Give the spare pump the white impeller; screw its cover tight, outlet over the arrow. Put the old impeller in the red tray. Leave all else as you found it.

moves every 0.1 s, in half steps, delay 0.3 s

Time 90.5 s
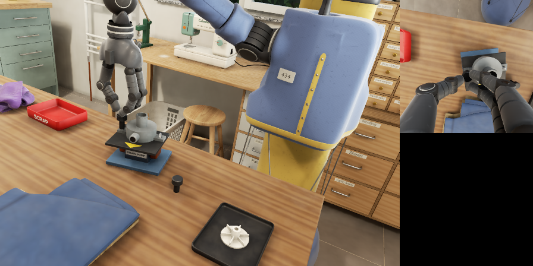C528 R457582435500600500584500445009t500484677i515515678m485515678e444485542

R506496501499592502500e496508500
R504500502499592502500e506490501
R504496500500594500500e508486502
R507494499500596500500
R504498500499596502500e490516497
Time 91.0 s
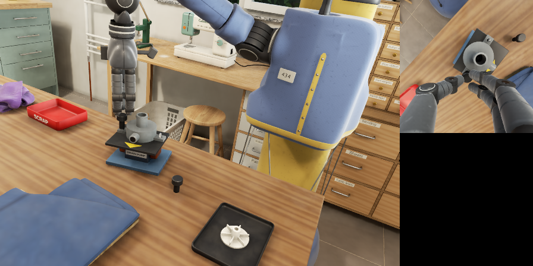C528 R457583435500600500512500401009t500484677i515515678m485515678e444484542

R503500499499596502500
R504498500500590500500e491516500
R504496500500558500500
hold
R504496500
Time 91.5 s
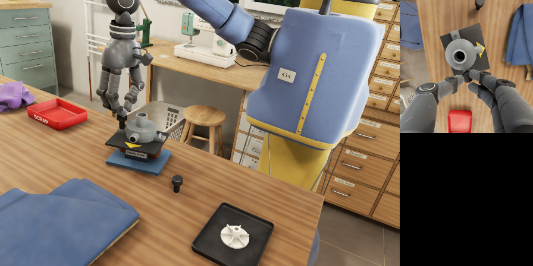C528 R458583435500600500432500427009t500484677i515515678m485515678e443486541

hold
R502500501
R502508501e497504501
R504518502500494500500e500500500
R504514502500460500500e502496501
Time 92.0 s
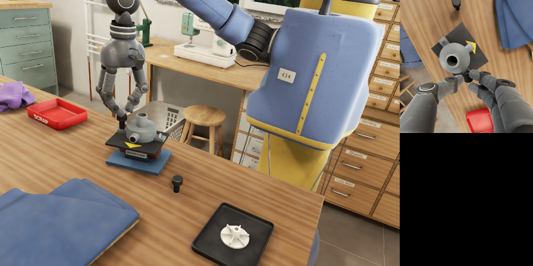C528 R458583435500600500420501439009t500484677i515515678m485515678e443486541

R504510502500424500500e504494502
R502510501501406498500e504494500
R502508501501402498500m500501502e504494500
R504508500502402496500m500502503e505492498
R504508502502402496500e505492498
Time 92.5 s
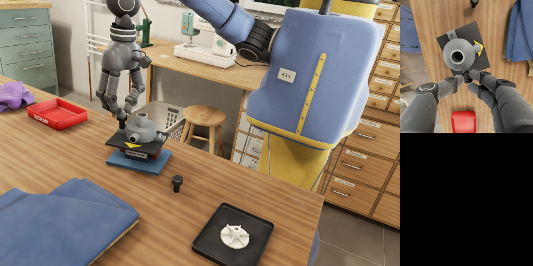C528 R457584435499600500454499411008t500484677i515515678m485514676e445483542

R504508502503400499500m500504504e506492497
R503508504503400499500m500505504e506492497
R503508504503402499500m500506505e506490497
R503508504504400497500m500507505e507490495
R504508502504398497500m500507504e510488494
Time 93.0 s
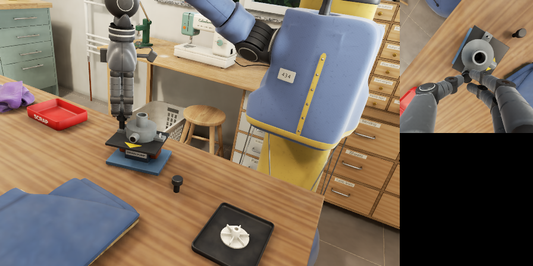C528 R457584435499600500540500408008t500483677i515515678m485512676e448479542

R501502498501398498500m500502500e514484494
R501502498500398500500m500502499
R503502499500398500500m500501499
R504502497500398500500m500500499e515482492
R504500497501398498500
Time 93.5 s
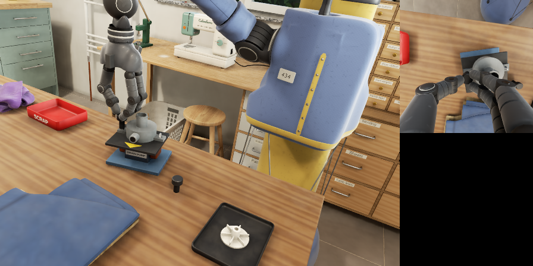C528 R457585435500600500597500476010t500484676i515515678m485517680e452474542

R504500497500398500500m500499499e518478491
R504502497500404500500t500499500m500498499
R505500498500438500500
R504500500500476500500
Ri500499499
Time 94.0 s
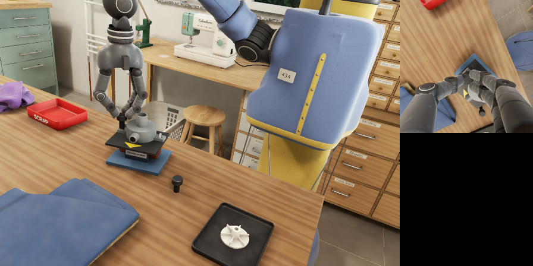C528 R457585434500600500578500562010t500484676i515516678m485517678e456468541

hold
Rt500495500i500504499m500504500
Rt500492501i500506500m500507500
Rt500492501i500507500
Rt500497500i500504500m500503500
R502498501i500501500
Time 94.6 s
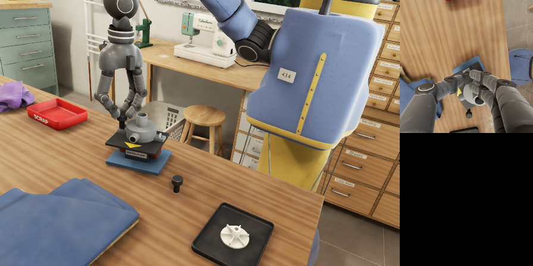C528 R457585434500600500571500570015t500480676i515517677m485518678e457467540

R502506501t500502499
R504514500t500501500e482524495
R504510500e482524495
R502502501
hold
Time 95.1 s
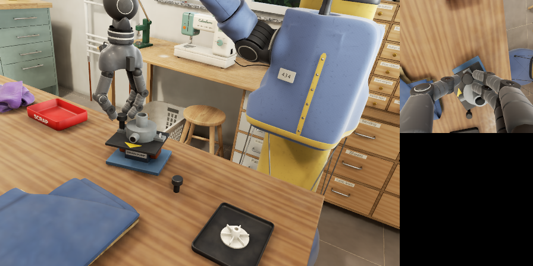C528 R457586434500600500571500570024t500476676i515522678m485522678e455469540

hold
Rt500505500i500497500m500496500
Ri500496500m500495500
Rt500502500i500496500m500495500
Rt500499499i500501500m500495500
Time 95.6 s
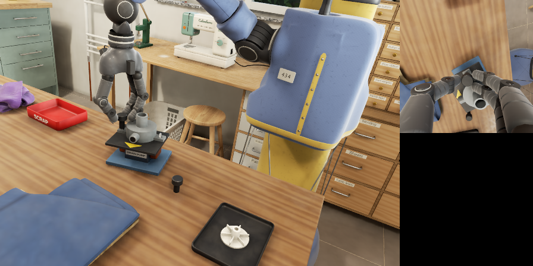C528 R457588434500600500571500570023t500477677i515522678m485522678e455470540

Rt500505498i500498499m500498499
Rt500511496i500494498m500495497
R503498499500492500500t500513496i500493498m500494497
R504496500500458500500t500511497
R504494500500424500500i500493498m500493498e514484494
R504494500500404500500t500510496i500492497m500492497
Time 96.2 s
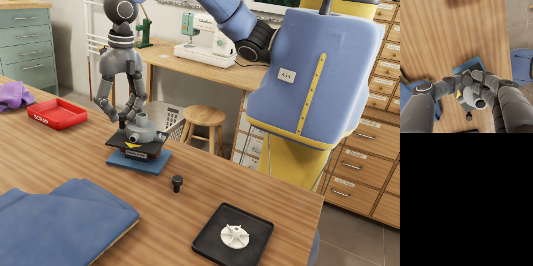C528 R457588434500600500571500570016t500480676i515520678m485518678e455470540

R506494501500396500500t500512496i500491497m500491497e523476491
R506496501501396498500t500513494i500490496m500489496
R504494502500396500500t500513495
R504494502500398500500e526476493
R505494503500398500500
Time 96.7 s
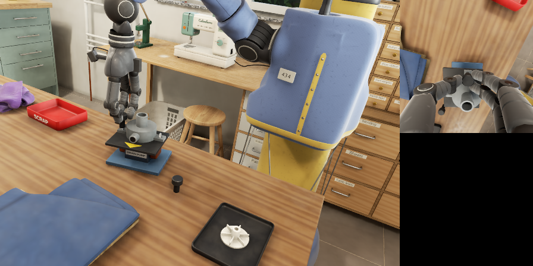C528 R457587434500600500503500600015t500481676i515520678m485518678e460464539

R504494502500418500500e509492496
R502496501500456500500
hold
hold
hold
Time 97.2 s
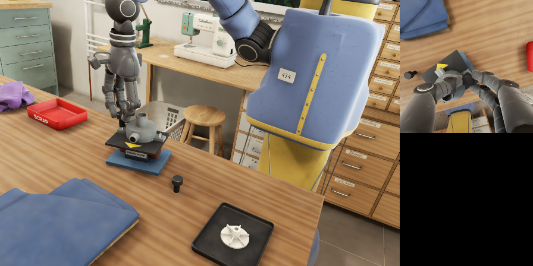C528 R458587434500600500428500570015t500481676i515520678m485518678e464459539

R502472501e490510506
R494452503e480516517
R462450516e457536530
R428468530e441556535
R407502539e432572534
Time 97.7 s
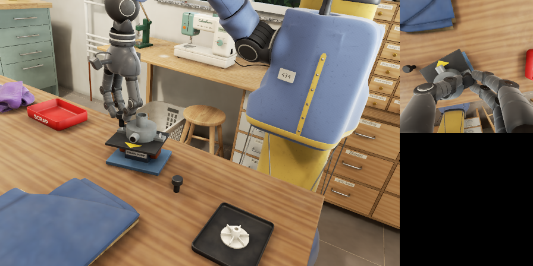C528 R458585434500600500427500569015t500481676i515520677m485518678e464460540

R408534538e439574527
R439572527
R471598512
R495606504e450580487
R501600503e454580489
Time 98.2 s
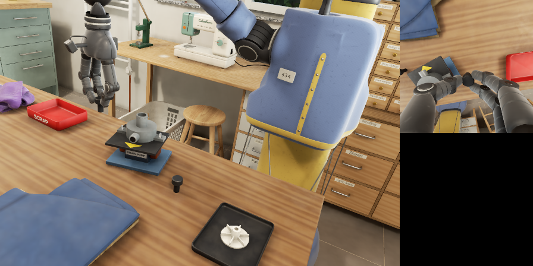C528 R437584442501600499427501569015t500481676i515520677m485518678e448476550

R501578503
R504548502
R504520500
R504504500
hold
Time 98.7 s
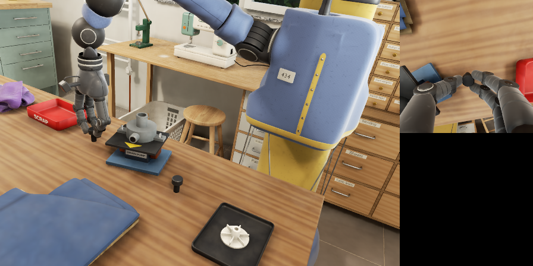C528 R435607443500600500427500569015t500481676i515520677m485518678e440490548

hold
Rt500509497i500492498m500492498
Rt500503499i500497499m500497499
Rt500499500i500501500m500501500
Rt500498500i500502500m500502500
Rt500497500i500503500m500503500
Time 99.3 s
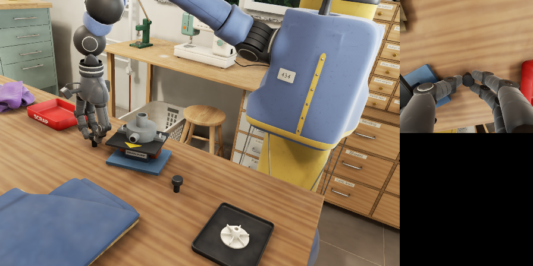C528 R435610443500600500427500569015t500481676i515520678m485518678e439491548

Rt500496500i500504500m500504500
Rt500490500i500511500m500511500
Ri500507500m500509500
Ri500504500m500506500
hold
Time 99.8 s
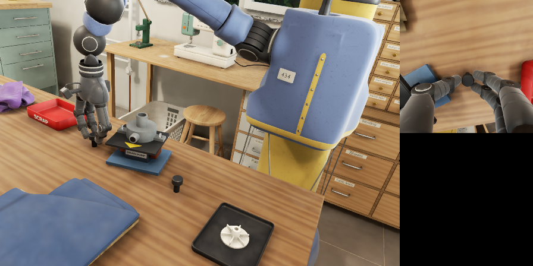C528 R435610443500600500428500569027t500475677i515526678m485524678e439491548

R502492501
R502474501
R503450499
R503420499
R504402500
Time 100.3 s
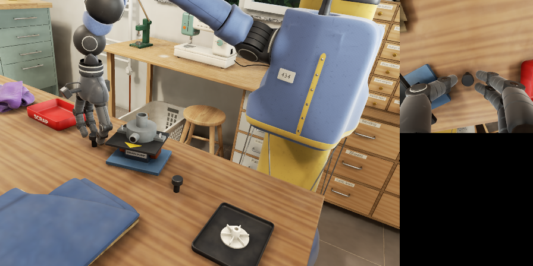C528 R435609443500600500427500569038t500469677i515530678m485530678e440491548

R507388499500504500500e528450503
R518390496502512501500
R547410484503536499500
R577440473503560499500
R591472469504574500500
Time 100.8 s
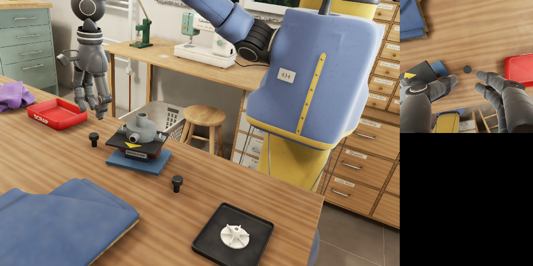C528 R436584442500600499430501572039t500469677i515530678m485530678e446479551

R593492470504576502500e512498452
R591504469504574502500e512502452
R589502472502572501500e513500455
R578502476502562501500e520486461
R557500482500546500500e527474471
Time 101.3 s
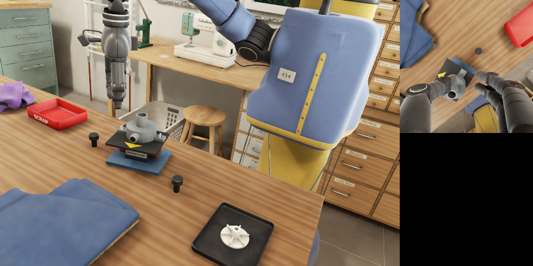C528 R456576436500600502479498598039t500469677i515530678m485530678e449476543

R534500491501528498500e522478484
R515498497
hold
R502498501500500500500
R502496501
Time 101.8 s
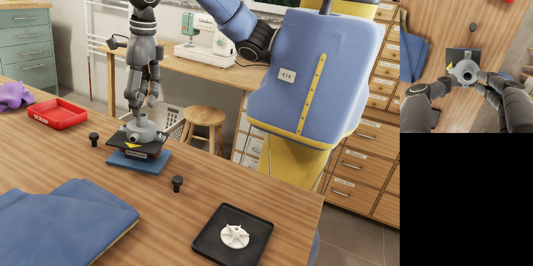C528 R471577430501600504521496598039t500469677i515530678m485530678e456471534

hold
hold
hold
R504512502
R504526502
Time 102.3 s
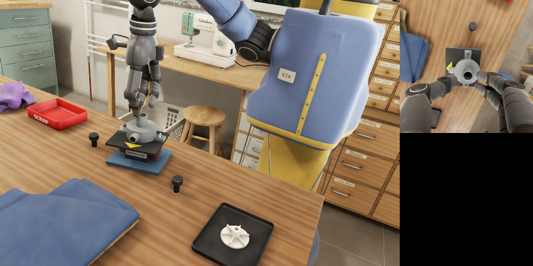C528 R471577430501600504521496598039t500469677i515530678m485530678e456471534

R501532503
R502530501
R504526502
R504522502
hold
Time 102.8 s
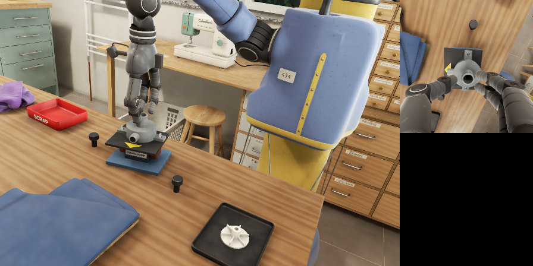C528 R471584431501600504521496598039t500469677i515530678m485530678e454474533

R503502499
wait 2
R504496502t500504500i500496500m500496500
Rt500505500m500495500
Rt500505500i500496500m500495500
Rt500505500i500496500m500495500
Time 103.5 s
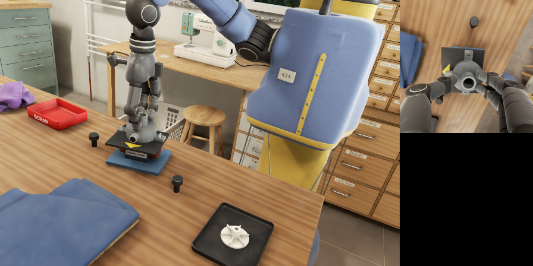C528 R471587431501600504521496598038t500469677i515530678m485530678e452476533

Rt500505500i500496500m500495500
Rt500505500i500496500m500495500
Rt500505500i500496500m500495500
Rt500500499i500496500m500499500
Rt500503499i500498500m500497499
